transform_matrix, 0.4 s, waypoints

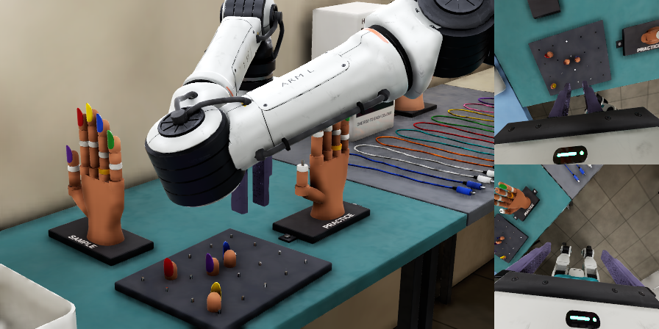R 370 45 348, 0 0 -100, -1 -100 0, 128. L 217 470 142, 1 -1 -100, 74 -67 1, 30. Camera -824 390 553, 94 8 -32, 8 -100 0
right matrix: 1.000 -0.007 0.001 0.370 -0.007 -1.000 0.002 0.045 0.001 -0.002 -1.000 0.348; gripper: 0.128
left matrix: 0.671 0.741 0.010 0.217 0.741 -0.671 -0.008 0.470 0.001 0.013 -1.000 0.142; gripper: 0.030

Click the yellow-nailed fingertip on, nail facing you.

right matrix: 1.000 -0.007 0.002 0.370 -0.007 -1.000 0.002 0.045 0.002 -0.002 -1.000 0.348
left matrix: 0.339 0.941 0.002 0.132 0.941 -0.339 0.000 0.511 0.001 0.002 -1.000 0.086
